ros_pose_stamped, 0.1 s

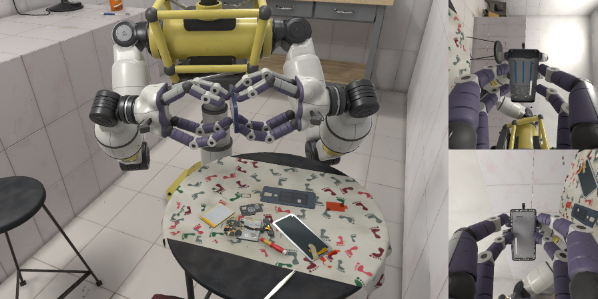R 706 54 290, 18 98 3, 0 3 -100, 70, tips 29 -47 234, 29 48 235, -29 39 241, -29 -38 241. L 681 117 291, 9 -100 -3, 0 -3 100, 67, tips 29 47 234, 29 -46 234, -29 -46 234, -29 47 234. Camera 1579 92 733, -84 -3 -54, -2 100 -2
right_pose: {position: {x: 0.7058, y: 0.0537, z: 0.2900}, orientation: {x: -0.693, y: 0.062, z: -0.063, w: 0.716}}
right_gripper: {position: 0.0696}
right_thumb: {thumb_x: 0.0295, thumb_y: -0.0473, thumb_z: 0.2342}
right_index: {index_x: 0.0295, index_y: 0.0479, index_z: 0.2345}
right_middle: {middle_x: -0.0295, middle_y: 0.0387, middle_z: 0.2411}
right_ring: {ring_x: -0.0295, ring_y: -0.0383, ring_z: 0.2408}
left_pose: {position: {x: 0.6807, y: 0.1170, z: 0.2912}, orientation: {x: 0.718, y: 0.029, z: 0.032, w: 0.695}}
left_gripper: {position: 0.0675}
left_thumb: {thumb_x: 0.0295, thumb_y: 0.0469, thumb_z: 0.2344}
left_index: {index_x: 0.0295, index_y: -0.0461, index_z: 0.2343}
left_middle: {middle_x: -0.0295, middle_y: -0.0461, middle_z: 0.2343}
left_ring: {ring_x: -0.0295, ring_y: 0.0466, ring_z: 0.2343}

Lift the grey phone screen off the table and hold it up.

right_pose: {position: {x: 0.7057, y: 0.0540, z: 0.2901}, orientation: {x: -0.693, y: 0.062, z: -0.063, w: 0.716}}
right_gripper: {position: 0.0698}
right_thumb: {thumb_x: 0.0295, thumb_y: -0.0475, thumb_z: 0.2343}
right_index: {index_x: 0.0295, index_y: 0.0482, index_z: 0.2346}
right_middle: {middle_x: -0.0295, middle_y: 0.0283, middle_z: 0.2393}
right_ring: {ring_x: -0.0295, ring_y: -0.0286, ring_z: 0.2392}
left_pose: {position: {x: 0.6806, y: 0.1166, z: 0.2911}, orientation: {x: 0.718, y: 0.029, z: 0.033, w: 0.694}}
left_gripper: {position: 0.0666}
left_thumb: {thumb_x: 0.0295, thumb_y: 0.0444, thumb_z: 0.2344}
left_index: {index_x: 0.0295, index_y: -0.0443, index_z: 0.2343}
left_middle: {middle_x: -0.0295, middle_y: -0.0443, middle_z: 0.2343}
left_ring: {ring_x: -0.0295, ring_y: 0.0469, ring_z: 0.2343}
